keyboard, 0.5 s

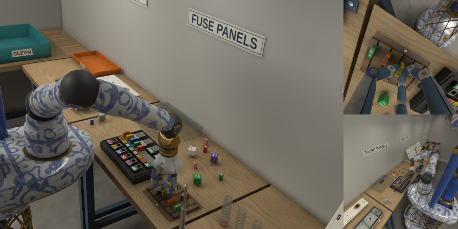R 34 825 993, 0 100 0, -56 0 83, 2, tips 0 -12 145, 5 6 144, -5 6 144. Base. Camera 874, 3 48 88, 100 -7 0

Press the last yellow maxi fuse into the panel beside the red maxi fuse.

> a33 r44 w82 z50
